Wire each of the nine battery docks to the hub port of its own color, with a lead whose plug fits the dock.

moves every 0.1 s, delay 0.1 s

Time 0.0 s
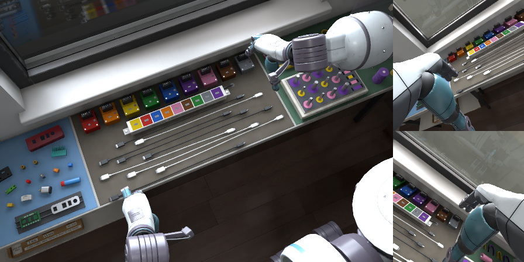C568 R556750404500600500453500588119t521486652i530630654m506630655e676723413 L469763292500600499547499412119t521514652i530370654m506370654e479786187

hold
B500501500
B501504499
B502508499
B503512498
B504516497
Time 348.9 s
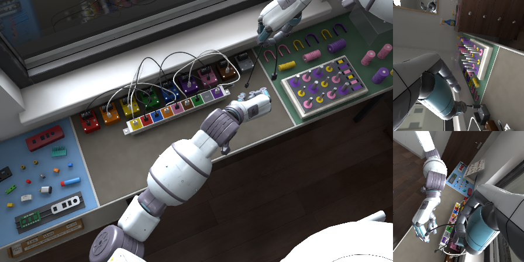C568 R556713402500600500408500461000t524550634i528565636m509556579e669659352 L549776392499566576402515485013t521466654i523418655m509446592e449770270

hold
hold
hold
hold
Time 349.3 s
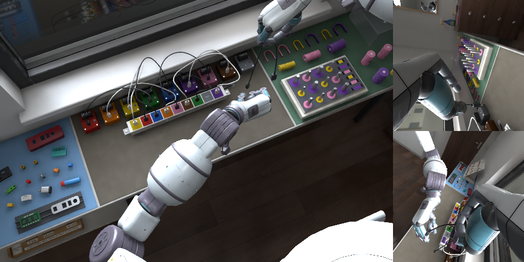C568 R556713402500600500408500461000t524550634i528565636m509556579e669659352 L549776392499566576402515485013t521466654i523418655m509446592e449770270

hold
hold
hold
hold
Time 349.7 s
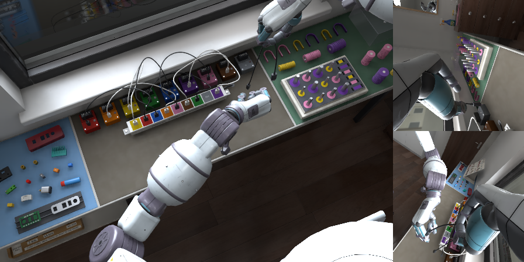C568 R556713402500600500408500461000t524550634i528565636m509556579e669659352 L549776392499566576402515485013t521466654i523418655m509446592e449770270

hold
hold
hold
hold
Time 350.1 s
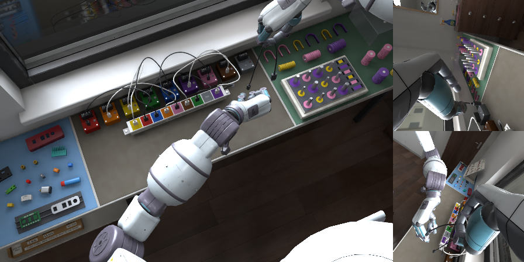C568 R556713402500600500408500461000t524550634i528565636m509556579e669659352 L549776392499566576402515485013t521466654i523418655m509446592e449770270

hold
hold
hold
L502504505500496500500
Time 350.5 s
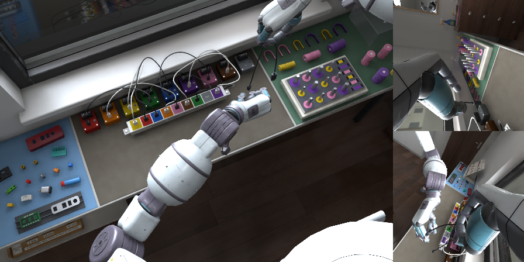C568 R556713402500600500408500461000t524550634i528565636m509556579e669659352 L549776392499566576402515485013t521466654i523418655m509446592e449770270

L505508510500492500500
L508512514499488500500
L509514517500486501500
L510515518500485501500
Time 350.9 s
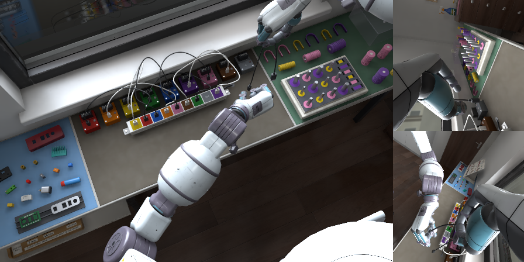C568 R556713402500600500408500461000t524550634i528565636m509556579e669659352 L551780396489566574405515473013t521466654i523418655m509446592e458774270

L509515517500485501500
R500500500 L508512514500488500500
L506509510501491500500
L502504506501494501500
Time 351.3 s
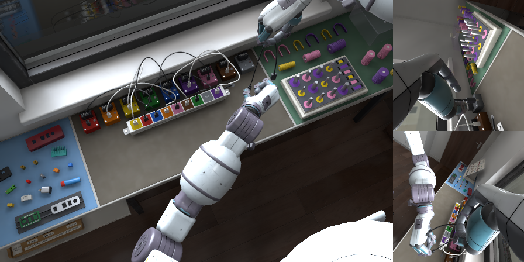C568 R556713403500600500408500461000t524550634i528565636m509556579e669659352 L554786403475566571412514455013t521466654i523418655m509446592e476781269

L501502501
hold
hold
L498503503500500499500t500496500i500502500
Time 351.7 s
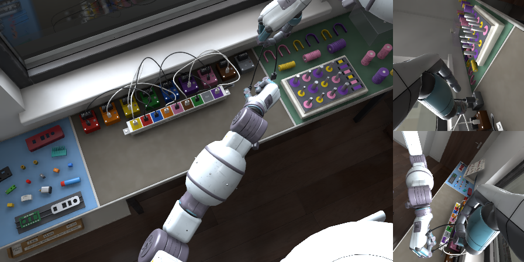C568 R556713402500600500408500461000t524550634i528565636m509556579e669659352 L554786404472566570413514452013t521466654i523418655m509446592e480783269

L496505506501500498500t500493500i500505500
L496505508t500493500i500506500
L497504508t500494500i500506500
L498502506t500495500i501506500
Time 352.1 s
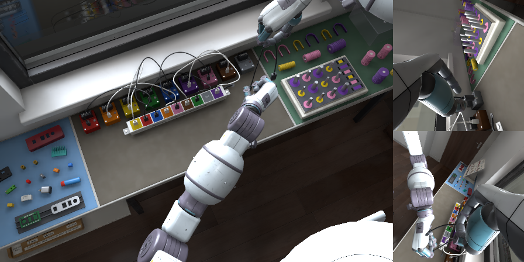C568 R556713403500600500408500461000t524550634i528565636m509556579e669659352 L553788406473566570414516452004t521460654i523423655m509446592e480783269

Lt500495500i501506500
L500500501t500495500i501506500
Lt500494500i501506500
Lt500494500i501506500
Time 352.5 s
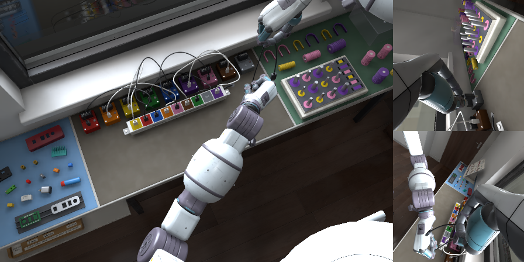C568 R556713402500600500408500461000t524550634i528565636m509556579e669659352 L552788408473566571413516452000t522454654i525430655m509446592e480782270

L499501500t500498499i500503499
Lt500492498i501508498m500500499
Lt500491497i501509497m500500496
hold
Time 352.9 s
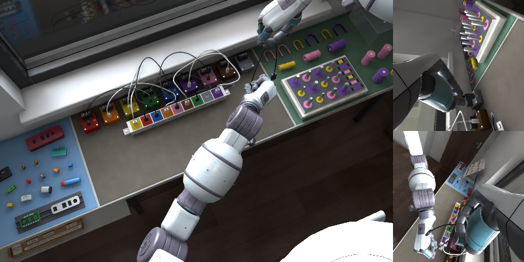C568 R556713403500600500408500461000t524550634i528565636m509556579e669659352 L552789408473566571413516452000t521453654i525432656m509446592e479782270

R502503505500501501500 L503496501500501500500m500500496
R506509513499503502500 L507489504500502500500m500500496
R511516524499504504500 L512480508500502500500t500491498i501509498m500500496
R515522534499505506500e501512501 L517473512501503501500m500500496
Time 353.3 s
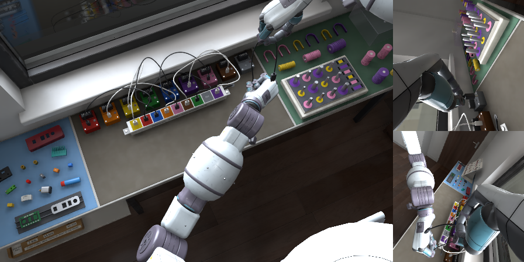C568 R558715406498600499407498464000t524550634i528565636m509556579e670660352 L554785409474565571413516454000t521452654i524432656m509446586e479781272

R518525540498506506500 L516472521501504501500m500500496
R518525541498507507500 L510476530501504501500t501490497i502509497m500499497
R517528541499507507500 L501487536500503500500
R518527542499507507500e495517505 L493497540
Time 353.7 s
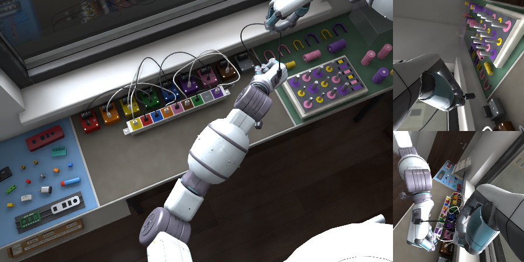C568 R565726423488599497405487472000t524550634i528565636m509556579e669666353 L560775419477564573410515459000t522452654i525432656m509445582e482774283

R518525542499507507500e492515507 L489506540t500490497i501510497
R517525540499507507500 L489514536t500489497i501511497m500500499
R517526537499507506500 L490523528m500500498e492484516
R516522536500507506500e488528507 L492526522t501490497i502510497e492485511
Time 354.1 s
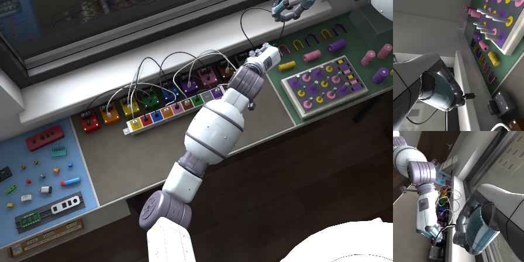C568 R571737440477597496404477482000t524550634i528565636m509556579e666674357 L556779435478565573410515459000t521453654i525433656m509445581e482766293

R515520535500506505500e486534507 L493531515m500499500e498494504
R514523532499506505500e483535508 L496534507t500488496m500500501
R512520527499505505500e483530507 L498530503i501509497m500500502e501502499
R509513521500504504500e486523505 L499520503e495496502
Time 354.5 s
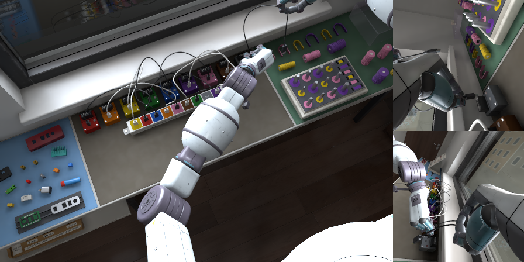C568 R577746454469595496406468491000t524550634i528565636m509556579e659687360 L553793440478565573410515459000t522454655i525435655m509445581e481763296

R505507513e491514503 L499512502e494494504
Re496506501 L499507499e496497501
R500500500
hold
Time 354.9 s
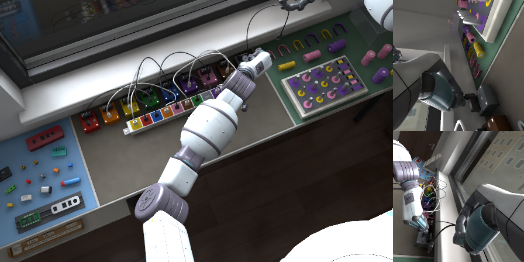C568 R579749459466594497406466493000t524550634i528565636m509556579e654694362 L553797441478564573410515459000t522454655i525435655m509445582e480762297

hold
R500501500500501500500
hold
hold
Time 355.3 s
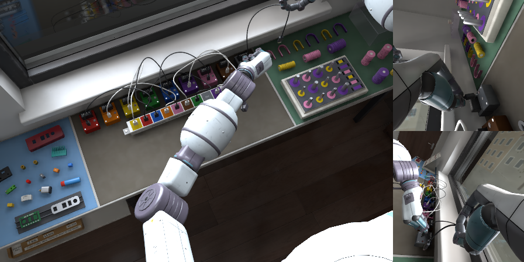C568 R579749459466594498406466494000t524550634i528565636m509556579e655694362 L553797441478564573410515459000t522454655i525435655m509445582e480761297

R500500500
hold
hold
hold
